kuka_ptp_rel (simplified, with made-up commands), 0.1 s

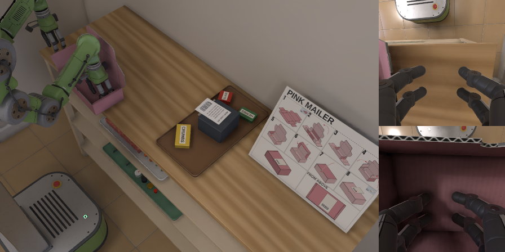R joints -23 -6 29 78 136 126 69, 440 -43 878, 0 0 -100, 1 100 0, 29, tips 18 -23 147, 18 22 147, -18 23 146, -18 -24 147. L joints 18 -7 34 81 132 144 14, 447 279 922, -1 -16 -99, 7 98 -16, 48, tips 18 32 147, 18 -32 147, -18 -32 147, -18 32 147. Torso joints 827. Base. Camera -73 -1092 2110, 42 43 -80, 71 -70 0

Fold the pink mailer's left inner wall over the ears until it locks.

R: PTP_REL {A1 -0.03, A2 0.06, A3 -0.02, A4 -0.06, A5 -0.01, A6 -0.01, A7 0.03}
R: GRIP(35.7)
L: PTP_REL {A1 -1.95, A2 -0.78, A3 0.97, A4 0.62, A5 -2.44, A6 0.72, A7 0.78}
L: GRIP(47.5)
